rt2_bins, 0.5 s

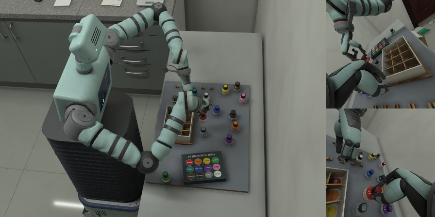R 535 0 144, 1 0 -100, 71 71 0, 8, tips 13 27 104, 13 56 105, 5 38 53. L 448 117 108, 1 -4 -100, -46 89 -4, 14, tips 12 -26 104, 18 -52 105, 3 -53 105. Base. Camera 623 -1014 1482, -16 60 -78, 99 15 -9

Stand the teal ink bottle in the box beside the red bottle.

0 73 175 123 128 128 128 255 128 128 128 128 128 128 128 128 128 146 192 128 135 129 183 212 128 128 128 128 128 128 128 128 128 128 128 128
